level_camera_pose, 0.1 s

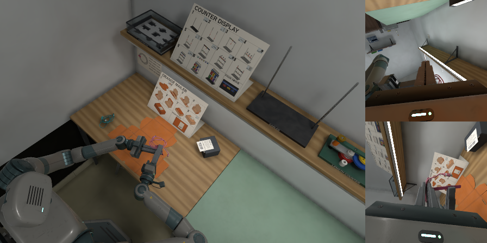R 6 1167 625, 30 0 95, 0 100 -1, 6. L 7 1260 648, 92 -23 -31, 30 -9 95, 2. Base. Camera 2308, 9 82 57, 99 -11 0
R501792406530500595500600499006 L502815412592477469530491595002 B500500500

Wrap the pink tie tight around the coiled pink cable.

R501792406530500595500600500005 L499815412594488469530494595000
